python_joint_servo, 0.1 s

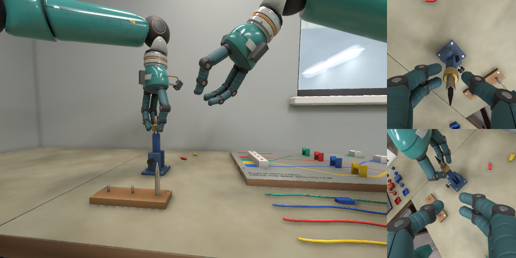R joints 97 50 -37 104 -87 77 -62, 518 22 183, 15 67 -73, 74 -57 -36, 22, tips 0 -20 146, 12 19 146, -12 19 146. L joints 117 58 -72 86 -79 98 -79, 557 155 109, -1 1 -100, -70 -71 0, 29, tips 0 24 145, 12 -22 146, -12 -22 146. Torso joints 395. Base. Camera 188 11 123, 99 12 -6, 12 -99 0
right.servo_j([1.699, 0.874, -0.653, 1.807, -1.513, 1.343, -1.082])
right.gripper.move(0.022)
right.move_thumb(0.000, -0.020, 0.146)
right.move_index(0.012, 0.019, 0.146)
right.move_middle(-0.012, 0.019, 0.146)
left.servo_j([2.045, 1.012, -1.254, 1.499, -1.386, 1.715, -1.386])
left.gripper.move(0.029)
left.move_thumb(0.000, 0.024, 0.145)
left.move_index(0.012, -0.022, 0.146)
left.move_middle(-0.012, -0.022, 0.146)
torso.move(0.395)
base.move(0.000, 0.000, 0.000)

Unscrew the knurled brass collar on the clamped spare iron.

right.servo_j([1.700, 0.874, -0.653, 1.807, -1.513, 1.344, -1.082])
right.move_index(0.012, 0.020, 0.147)
right.move_middle(-0.012, 0.020, 0.147)
left.servo_j([2.033, 1.010, -1.231, 1.502, -1.401, 1.729, -1.861])
left.move_thumb(0.000, 0.023, 0.145)
